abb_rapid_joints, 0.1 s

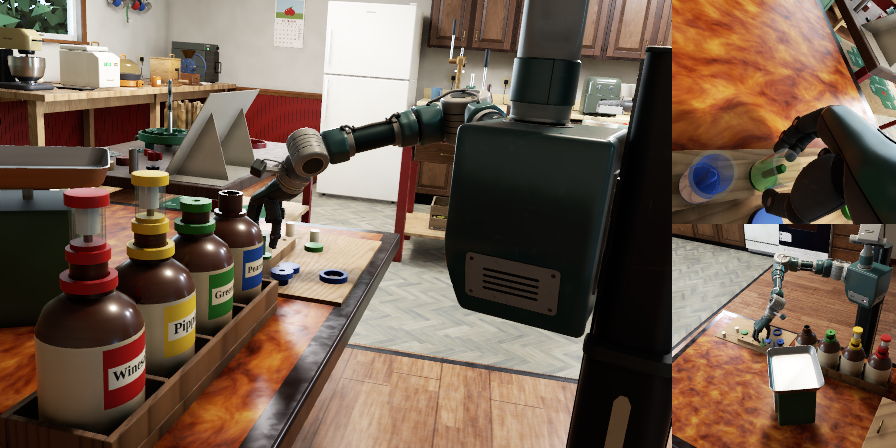R joints 102 53 -114 99 58 -61 75, 619 -242 834, -1 0 -100, 96 -29 -1, 37, tips 15 20 124, 24 72 126, 7 73 125, -10 40 67, -21 39 60. Torso joints 576. Base. Camera -111 764 1202, 47 -84 -25, -86 -50 7
MoveAbsJ [102.1,52.6,-114.3,98.9,58.3,-60.6,75.3], vmax, fine, tool0;
g_MoveTo 37.1;
Set_thumb [15.1,20.4,124.5];
Set_index [23.7,72.5,125.5];
Set_middle [6.6,72.5,125.2];
Set_ring [-9.8,40.1,66.5];
Set_little [-21.1,38.7,60.0];
Set_torso [576.4];
Set_base [0.0,0.0,0.0];

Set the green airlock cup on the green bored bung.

g_MoveTo 17.3;
Set_thumb [15.0,24.8,124.5];
Set_index [23.6,68.3,125.5];
Set_middle [6.6,69.8,124.8];
Set_ring [-9.8,40.1,65.6];
Set_little [-21.0,39.2,59.0];
Set_base [0.0,0.1,0.0];
